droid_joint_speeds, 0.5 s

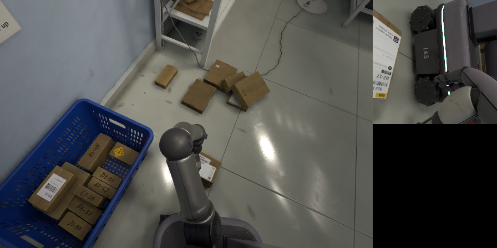R joints 148 38 -78 115 25 -72 124, 108 -394 209, 35 20 -91, -49 87 0, 81, tips 12 -10 103, 18 89 104, 3 90 105, -10 90 102. Torso joints 71. Base. Camera 186 -168 1104, -4 -45 -89, -99 -10 10

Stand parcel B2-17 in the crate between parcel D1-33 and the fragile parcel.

[-0.01, -0.03, -0.23, 0.22, 0.33, 0.22, 0.21, 0.00, 0.000, 0.000, 0.000, 0.000, 0.000, 0.000, 0.000, 0.000, 0.000, 0.000, 0.000, 0.000, 0.000, 0.000, 0.000, 0.000]
